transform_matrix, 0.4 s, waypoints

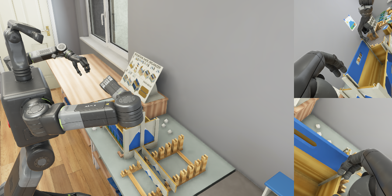R 437 -83 1089, 0 0 -100, 100 -3 0, 36, tips 15 21 124, 24 73 126, 6 72 125, -10 40 66, -21 39 59. L 335 356 1183, 25 -43 -87, -43 75 -50, 60, tips 15 -9 124, 24 -84 125, 6 -84 125, -10 -40 66, -21 -39 60. Base. Camera -3 -944 1719, 48 73 -49, 85 -53 4
right matrix: 0.029 1.000 -0.001 0.437 1.000 -0.029 -0.001 -0.083 -0.001 -0.001 -1.000 1.089; gripper: 0.036; thumb: 0.015 0.021 0.124; index: 0.024 0.073 0.126; middle: 0.006 0.072 0.125; ring: -0.010 0.040 0.066; little: -0.021 0.039 0.059
left matrix: -0.869 -0.428 0.249 0.335 -0.495 0.754 -0.431 0.356 -0.003 -0.497 -0.868 1.183; gripper: 0.060; thumb: 0.015 -0.009 0.124; index: 0.024 -0.084 0.125; middle: 0.006 -0.084 0.125; ring: -0.010 -0.040 0.066; little: -0.021 -0.039 0.060
base: 0.000 0.000 0.000

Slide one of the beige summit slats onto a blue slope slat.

right matrix: 0.020 1.000 -0.001 0.458 1.000 -0.020 -0.003 -0.175 -0.003 -0.001 -1.000 1.084; index: 0.023 0.073 0.126; little: -0.021 0.039 0.060
left matrix: -0.869 -0.428 0.249 0.335 -0.495 0.755 -0.431 0.355 -0.003 -0.497 -0.868 1.183; gripper: 0.059; thumb: 0.015 -0.010 0.124; little: -0.021 -0.038 0.059
